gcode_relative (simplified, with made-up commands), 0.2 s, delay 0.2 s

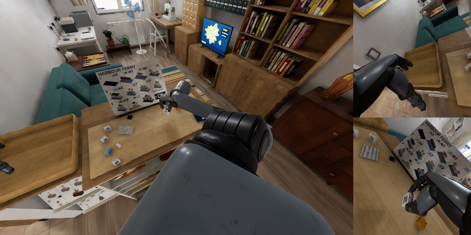R 427 -471 105, 3 0 -100, 99 -11 3, 15, tips 16 23 123, 25 65 125, 6 45 64, -13 42 57. L 597 107 312, 0 0 -100, -100 0 0, 96, tips 17 13 122, 29 -106 123, 6 -107 125, -18 -107 121. Base. Head -58 51. Camera 91 -65 657, 34 -53 -78, -85 -53 0

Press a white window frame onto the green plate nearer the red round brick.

T1 G91 G1 X-32.8 Y-32.8 Z4.6 A0.1 B0.1 C-9.1 S0.1
